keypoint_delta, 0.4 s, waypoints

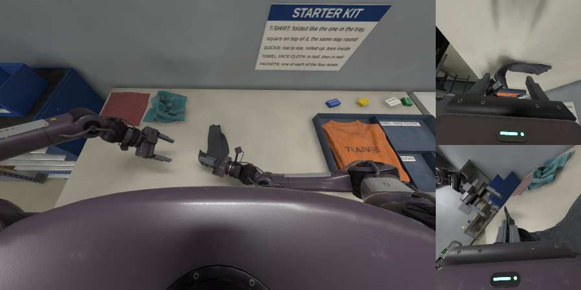R -68 600 238, -92 10 38, 35 67 66, 4. L -204 560 259, 67 75 0, -1 0 100, 79. Base. Head 0 63. Camera 714, 0 89 45, 100 0 0

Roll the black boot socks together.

R502500505500499502494500488 L499501495502497501502499501 B500500500 E500500
